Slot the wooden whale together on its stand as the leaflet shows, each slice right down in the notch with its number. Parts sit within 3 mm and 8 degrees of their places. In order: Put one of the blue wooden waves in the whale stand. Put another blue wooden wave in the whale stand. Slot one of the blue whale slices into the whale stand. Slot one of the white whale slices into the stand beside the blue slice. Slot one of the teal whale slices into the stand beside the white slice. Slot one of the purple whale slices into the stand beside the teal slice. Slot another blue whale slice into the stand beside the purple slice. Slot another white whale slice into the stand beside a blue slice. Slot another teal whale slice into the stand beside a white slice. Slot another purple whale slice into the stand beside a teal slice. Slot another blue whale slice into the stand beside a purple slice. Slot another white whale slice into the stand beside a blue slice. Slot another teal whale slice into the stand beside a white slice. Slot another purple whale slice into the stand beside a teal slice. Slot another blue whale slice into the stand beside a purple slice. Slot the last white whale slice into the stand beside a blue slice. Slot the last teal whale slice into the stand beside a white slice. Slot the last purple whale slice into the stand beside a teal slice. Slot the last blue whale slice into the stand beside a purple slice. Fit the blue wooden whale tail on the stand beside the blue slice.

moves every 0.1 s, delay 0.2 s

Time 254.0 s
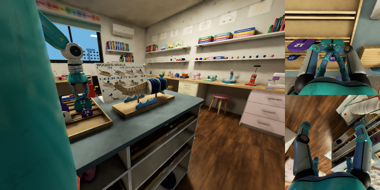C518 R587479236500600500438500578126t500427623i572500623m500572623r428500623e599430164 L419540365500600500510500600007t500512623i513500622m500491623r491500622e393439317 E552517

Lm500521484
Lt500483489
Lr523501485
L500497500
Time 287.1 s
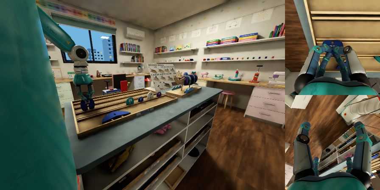C518 R587479236500600500438500578126t500427623i572500623m500572623r428500623e599430164 L423539369500600500510500599005t500509622i510500621m500491622r490500622e395440320 E552517

L538467515500484500500
L549473519500474500500
L553476521500469500500
L553477522500467500500
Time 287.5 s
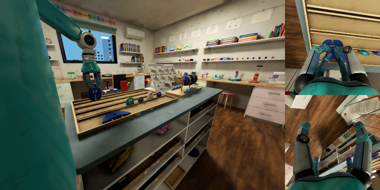C518 R587479236500600500438500578126t500427623i572500623m500572623r428500623e599430164 L438526375500600500488500599005t500509622i510500621m500491622r490500622e397441324 E552517

L554477521500467500500
L554477521500467499500i480500487m499522484
L553477522500467499500m499522484e535538536
L554476521500467500500m499522484
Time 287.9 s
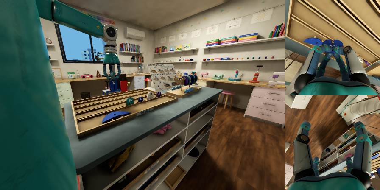C518 R587479236500600500438500578126t500427623i572500623m500572623r428500623e599430164 L462516384500600500443500582005t500509622i510500621m500491622r490500622e405457339 E552517

L555476521500467500500m499522485
L553477521500467500500m498522485
L552477520500468500500m498522485
L550478519500470500500m498522485
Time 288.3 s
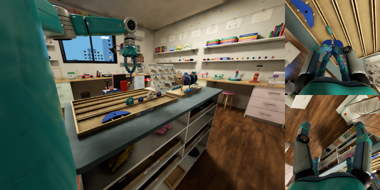C518 R587479236500600500438500578126t500427623i572500623m500572623r428500623e598430164 L485507394500600500411500546005t500509622i510500621m500491622r490500622e428468352 E552517

L544481517500474500500t499484489m498522485
L533485513501479500500m498522485
L517491507501488500500m498522485
L505496502m498522485
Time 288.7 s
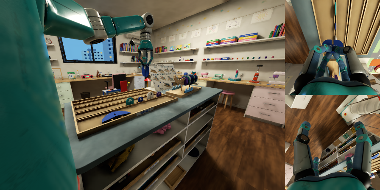C518 R587479236500600500438500578126t500427623i572500623m500572623r428500623e598430164 L504499401500600499400500509005t500509622i510500621m500491622r490500622e453467354 E552517

Lm498522485
Lt499484490m498522485
Lt499484490m498522485
Lt499484490m498522485
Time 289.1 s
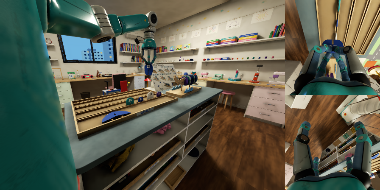C518 R587479236500600500438500578126t500427623i572500623m500572623r428500623e598430164 L505498402500600500400500505005t500509622i510500621m500491622r490500622e456466354 E552517

Lm498522485 B502500500
Lm498522485 B508500500
Lt499484489m498522485 B517500500
Lt499484489m498522485 B527500500
Lt499484490m498522485 B535500501
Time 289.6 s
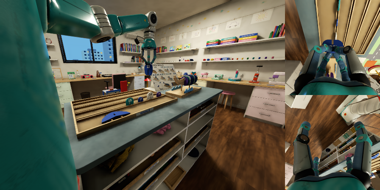C518 R587479236500600500438500578126t500427623i572500623m500572623r428500623e600430165 L505498402500600500400500505005t500509622i510500621m500491622r490500622e457466355 E552517

Lt499484490m498522485 B544500501
Lt499484490m497522485 B551500501
Lt499484490m497522485 B557500501
Lt499484490m497522485 B562500502
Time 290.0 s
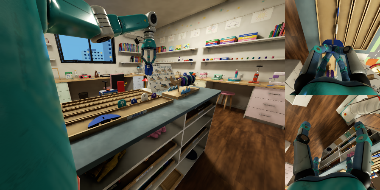C518 R587479236500600500438500578126t500427623i572500623m500572623r428500623e601430166 L505498402500600500400500505005t500509622i510500621m500491622r490500622e458466356 E552517

Lt499484490m497522485 B566500502
Lt499484489m497522485 B568500502
Lt499484489m497522485 B570501502
Lt499484490m497522485 B569501502
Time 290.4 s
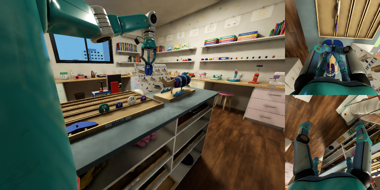C518 R587479236500600500438500578126t500427623i572500623m500572623r428500623e601430167 L505498402500600500400500505005t500509622i510500621m500491622r490500622e459466356 E552517

Lt499484490m497522485 B567501500
Lt499484490m497522485 B565501498
Lt499484490m497522485 B560501498
Lt499484490m497522485 B555500498
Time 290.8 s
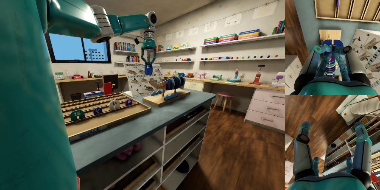C518 R587479236500600500438500578126t500427623i572500623m500572623r428500623e601430166 L505498402500600500400500505005t500509622i510500621m500491622r490500622e458466356 E552517

Lt499484490m497522485 B548500498
Lt499484490m497522485 B539500499
Lt499484490m497522485 B531500499
Lt499484490m497522485 B523500499
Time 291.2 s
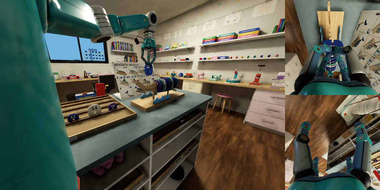C518 R587479236500600500438500578126t500427623i572500623m500572623r428500623e599430165 L505499402500600500400500505005t500509622i510500621m500491622r490500622e456466355 E552517

Lt499484489m497522485 B512500499
Lt499484489i480500488m497522485
Lt499484489m497522485
Lt499484490m497522485
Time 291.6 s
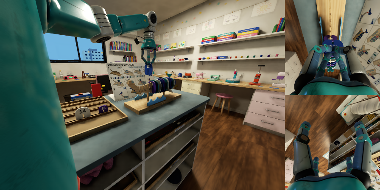C518 R587479236500600500438500578126t500427623i572500623m500572623r428500623e598430164 L505499402500600500400500505005t500509622i510500621m500491622r490500622e455466353 E552517

Lt499484490m497522485
Lt499484490m496522485
Lt499484489m496522484
Lt499484489m496522484r522500484
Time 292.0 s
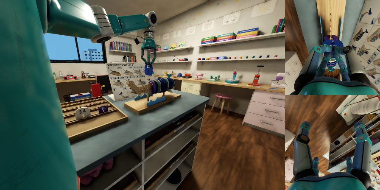C518 R587479236500600500438500578126t500427623i572500623m500572623r428500623e598430164 L505499402500600500400500505005t500509622i510500622m500491622r490500622e455466354 E552517

Lt499484489m496522484
Lt499484490m496522485
Lt499484490m496522485
Lt499484490m496522485 B500500500
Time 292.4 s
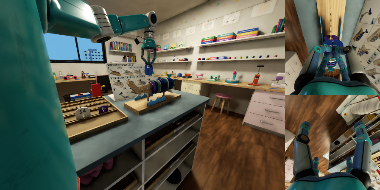C518 R587479236500600500438500578126t500427623i572500623m500572623r428500623e598430164 L505498402500600500400500505005t500509622i510500622m500491622r490500622e456466354 E552517

Lt499484490m496522485
Lt499484489m496522484
Lt499484489m496522484
Lt499484489m496522484r523500484
Lt499484490i481500488m496522485
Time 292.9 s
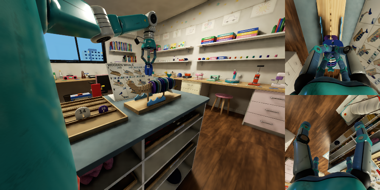C518 R587479236500600500438500578126t500427623i572500623m500572623r428500623e598430164 L505498402500600500400500505005t500509622i510500622m500491622r490500622e456466354 E552517

Lt499484490m496522485
L500502499t499484490m496522485
L501509497t499484489m496522485
L502515496t499484489m496522485
L503518496500499499500t499484489m496522485
L503520496t499484490m496522485
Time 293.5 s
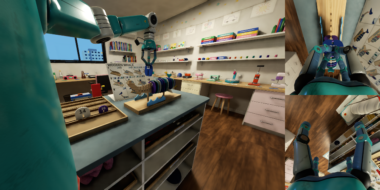C518 R587479236500600500438500578126t500427623i572500623m500572623r428500623e598430164 L506502402500600500400500505005t500509622i510500622m500491622r490500622e454468354 E552517

L502524497t499484490m496522485
L500525499t499484490m496522485
L499522499t499484490m496522485
L499515499t499484490m496522485
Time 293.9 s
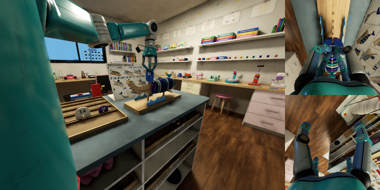C518 R587479236500600500438500578126t500427623i572500623m500572623r428500623e598430164 L507512401501600500400501504005t500509622i510500622m500491622r490500622e452474355 E552517

L499506499t499484490m496522485
Lt499484490m496522485
Lt499484489m496522485
Lt499484489m496522485
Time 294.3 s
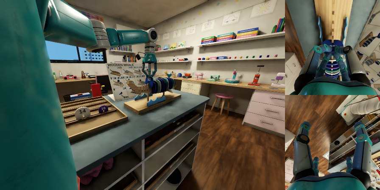C518 R587479236500600500438500578126t500427623i572500623m500572623r428500623e598430164 L507517400501600500400501504005t500509622i510500622m500491622r490500622e451476355 E552517

Lt499484490m496522485
Lt499484490m496522485
L500499500t499484490m496522485
L500500501t499484490m496522485
L500502500t499484489m496522484
L500504500t499484489m496522484
L500507500t499484489m496522484
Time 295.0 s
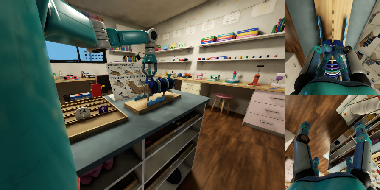C518 R587479236500600500438500578126t500427623i572500623m500572623r428500623e598430164 L507518401501600500400501504005t500509622i510500622m500491622r490500622e452476355 E552517

L499511499499500500500t499484490m495522485
L499513499t499484490m495522485
L500512500t499484490m495522485r522500485
L500508500t499484490m495522485r523500484
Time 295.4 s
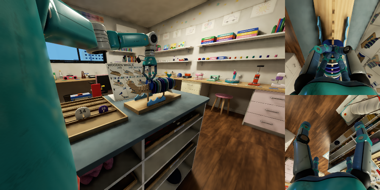C518 R587479236500600500438500578126t500427623i572500623m500572623r428500623e598430164 L507523401501600499400501504005t500509622i510500622m500491622r490500622e452478355 E552517

L499503499t499484489m495522484r523500483
Lt499484489m495522484
Lt499484489m495522485r522500485
Lt499484490m495522485
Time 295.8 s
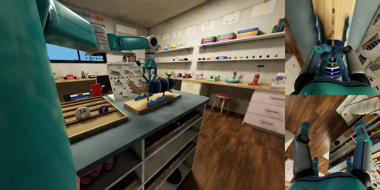C518 R587479236500600500438500578126t500427623i572500623m500572623r428500623e598430164 L507525401501600499400501504005t500509622i510500622m500491622r490500622e451479355 E552517

Lt499491495i489500494m498513493r513500493
Lt500499500i499500500m500501500r501500500
L500499500t500501500i501500500m500499500r499500500
Lt500502500i502500500m500498500r497500500
Lt500503499i503500499m500497499r496500500
Lt500506500i506500500m500494500r494500500
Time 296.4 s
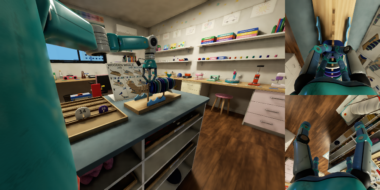C518 R587479236500600500438500578126t500427623i572500623m500572623r428500623e599430164 L507525401501600499400501504009t500511623i512500622m500489623r488500622e452479355 E552517

Lt500507500i507500501m500492500r493500501
Lm500492501r493500501
Li502500501m500492502r493500502
Lm500493502r493500502
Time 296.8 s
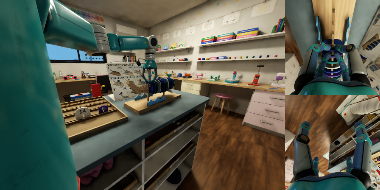C518 R587479236500600500438500578126t500427623i572500623m500572623r428500623e599430164 L507525401501600499400501504020t500518623i518500622m500484622r484500622e451479355 E552517

Lm500493502r493500502
Lm500493502r493500502
Lr493500502
L501499500
L500494500m500493503r493500503
L498484499
L490476494501505499500
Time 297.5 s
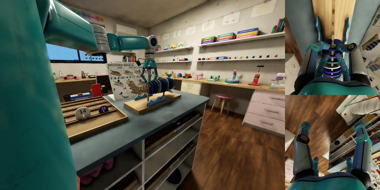C518 R587479236500600500438500578126t500427623i572500623m500572623r428500623e599430164 L507525400501600499400501504025t500520623i519500623m500481622r481500622e451479355 E552517

L475475484501515500500m500501500r502500500
L460479475500524500500m500504499r505500499
L451487469500531500500m500505498r505500498
L448493466500534500500
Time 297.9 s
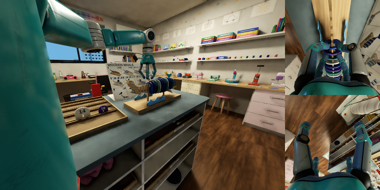C518 R587479236500600500438500578126t500427623i572500623m500572623r428500623e598430164 L500516396501600500402501519030t500520623i519500623m500476625r476500625e438474354 E552517

L447497465500535500500r502500499
L447500465500535500500m500501500
L447505466500535500500
L449512467500535500500
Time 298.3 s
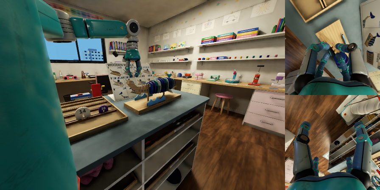C518 R587479236500600500438500578126t500427623i572500623m500572623r428500623e599430164 L478514382501600500423500564026t500520623i519500623m500480623r480500623e412463344 E552517

L452522469500535500500
L454529470500535500500e483464464
L456532472500534500500
L461529475500531500500
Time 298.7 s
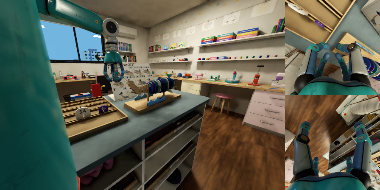C518 R587479236500600500438500578126t500427623i572500623m500572623r428500623e599430164 L457522368501600500465500594025t500520623i519500623m500481623r481500623e399443327 E552517

L466525479500526501500
L477517485500519500500
L489508493500509500500
hold
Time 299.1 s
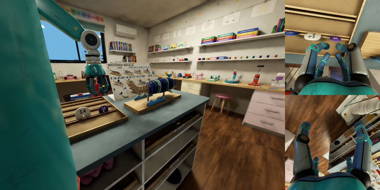C518 R587479236500600500438500578126t500427623i572500623m500572623r428500623e599430164 L441534358500600500507500600025t500520623i519500623m500481623r481500623e397437319 E552517

hold
hold
hold
hold
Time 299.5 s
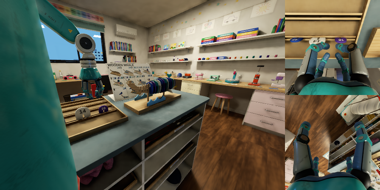C518 R587479236500600500438500578126t500427623i572500623m500572623r428500623e599430164 L440535357500600500511500599025t500520623i519500623m500481623r481500623e397437319 E552517

L500499500
hold
L500499500
hold
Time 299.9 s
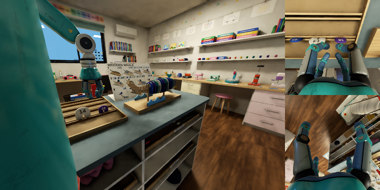C518 R587479236500600500438500578126t500427623i572500623m500572623r428500623e599430164 L440535357500600500511500599025t500520623i519500623m500481623r481500623e397437319 E552517

hold
hold
B491500500
B477500500
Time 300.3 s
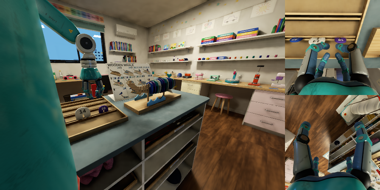C518 R587479236500600500438500578126t500427623i572500623m500572623r428500623e599430164 L440535357500600500511500599025t500520623i519500623m500481623r481500623e397437319 E552517

B467500500
B466500500
B474500500
hold
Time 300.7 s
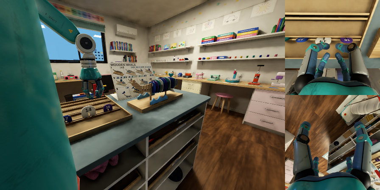C518 R587479236500600500438500578126t500427623i572500623m500572623r428500623e598430164 L440535357500600500511500599025t500520623i519500623m500481623r481500623e396437318 E552517

hold
hold
hold
hold
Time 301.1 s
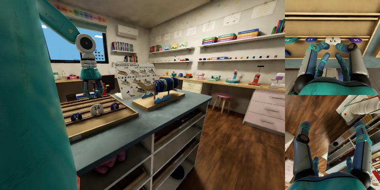C518 R587479236500600500438500578126t500427623i572500623m500572623r428500623e598430164 L440535357500600500511500599025t500520623i519500623m500481623r481500623e396437319 E552517

hold
hold
hold
hold
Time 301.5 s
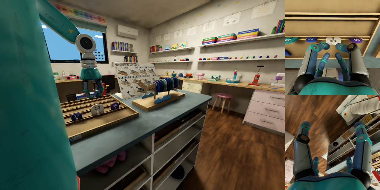C518 R587479236500600500438500578126t500427623i572500623m500572623r428500623e598430164 L440535357500600500511500599025t500520623i519500623m500481623r481500623e397437319 E552517

hold
hold
hold
hold
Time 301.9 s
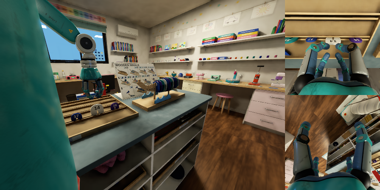C518 R587479236500600500438500578126t500427623i572500623m500572623r428500623e599430164 L440535357500600500511500599025t500520623i519500623m500481623r481500623e397437319 E552517

hold
hold
hold
L499499499
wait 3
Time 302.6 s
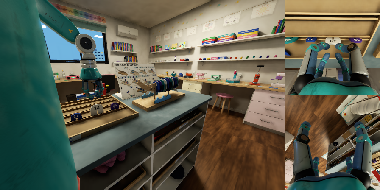C518 R587479236500600500438500578126t500427623i572500623m500572623r428500623e599430164 L440535357500600500511500599025t500520623i519500623m500481623r481500623e397437319 E552517

L501507500
L502515499
L501519500
L501519500t500497500i498500500m500503500r502500500
L501516499t500497499i494500498m500506498r506500498
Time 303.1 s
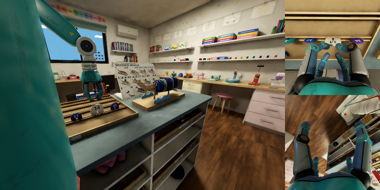C518 R587479236500600500438500578126t500427623i572500623m500572623r428500623e599430164 L440540356500600500511500599025t500520623i519500623m500481623r481500623e398440322 E552517

L500511499t500498500i498500500m500502500r502500500
L499505500t500496498i493500497m500507497r506500497
Lt500491496i486500493m500513493r513500494
Lt500499500i498500500m500502500r501500500
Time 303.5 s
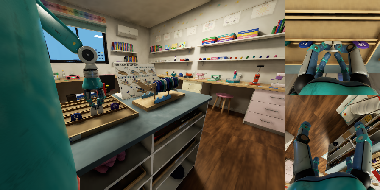C518 R587479236500600500438500578126t500427623i572500623m500572623r428500623e599430164 L440546356500600500511500599019t500517622i516500622m500484622r484500622e398442325 E552517

Lt500498499i496500498m500504498r504500498
Lt500493496i487500492m500513493r512500493
L500499499t500487493i480500487m500520487r519500488
Lr517500489
